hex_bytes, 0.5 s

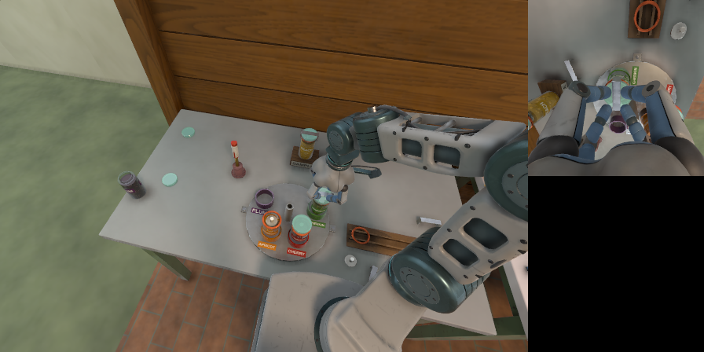R 181 608 370, 2 100 9, -84 7 -53, 29, tips 0 -24 158, 24 0 157, 0 24 157, -24 0 157. Base. Camera 758, 0 82 57, 100 0 0

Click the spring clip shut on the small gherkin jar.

7E87F17EC72E8C6804EED8008817FD7888007FC8007897FD87E8007FA800800800
